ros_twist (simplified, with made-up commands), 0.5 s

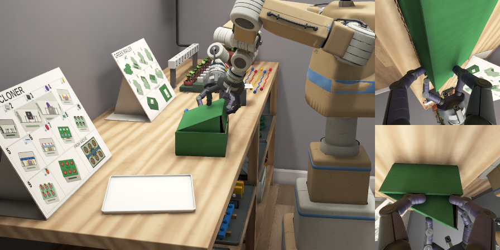R 425 -113 883, -1 63 -78, -100 -2 0, 44, tips 0 -30 130, 0 30 131. L 403 -66 915, 34 -46 -82, 93 2 37, 57, tips 0 40 146, 0 -34 147. Base. Camera 276 1747 1409, 13 -95 -29, -99 -13 0

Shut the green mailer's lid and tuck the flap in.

right_twist: {linear: {x: -0.053, y: -0.118, z: 0.093}, angular: {x: 0.00, y: -0.03, z: 0.03}}
right_gripper: {position: 0.018}
right_thumb: {thumb_x: 0.000, thumb_y: 0.033, thumb_z: -0.011}
right_index: {index_x: 0.000, index_y: -0.041, index_z: -0.018}
left_twist: {linear: {x: -0.013, y: -0.002, z: -0.018}, angular: {x: -0.06, y: 0.55, z: -0.01}}
left_gripper: {position: 0.059}
left_thumb: {thumb_x: 0.000, thumb_y: 0.000, thumb_z: 0.000}
left_index: {index_x: 0.000, index_y: -0.009, index_z: 0.000}
cmd_vel: {linear: {x: 0.000, y: 0.000}, angular: {z: -0.002}}
